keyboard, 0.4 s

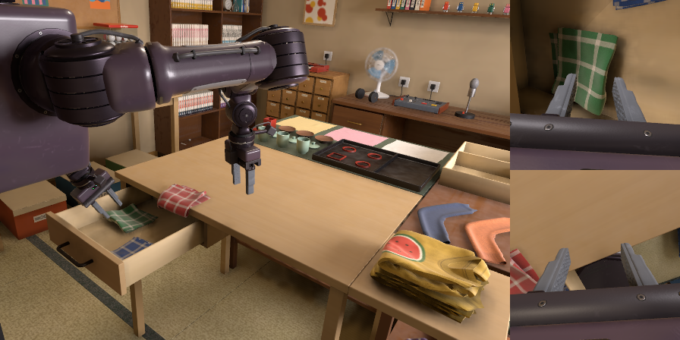R -5 440 924, 7 100 5, 55 0 -84, 59. L -407 585 1004, 38 87 31, -53 48 -70, 42. Base. Camera 1332, 2 39 92, 100 -6 0

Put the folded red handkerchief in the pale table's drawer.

L> r7 s2 l1
